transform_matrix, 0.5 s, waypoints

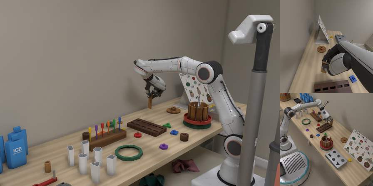R 754 -76 191, 45 -11 -88, -24 -97 0, 3, tips 21 54 176, 33 79 177, 8 78 177, -14 58 81, -31 59 73. Base. Camera -536 1112 734, 73 -62 -29, -64 -77 2
matrix: 0.858 -0.241 0.453 0.754 -0.212 -0.971 -0.115 -0.076 0.467 0.003 -0.884 0.191; gripper: 0.003; thumb: 0.021 0.054 0.176; index: 0.033 0.079 0.177; middle: 0.008 0.078 0.177; ring: -0.014 0.058 0.081; little: -0.031 0.059 0.073
base: 0.000 0.000 0.000

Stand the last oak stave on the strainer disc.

matrix: 0.723 -0.590 0.360 0.704 -0.513 -0.807 -0.293 -0.176 0.463 0.027 -0.886 0.193; gripper: 0.000; thumb: 0.023 0.074 0.168; index: 0.031 0.070 0.174; middle: 0.008 0.069 0.172; ring: -0.015 0.060 0.080; little: -0.030 0.059 0.072
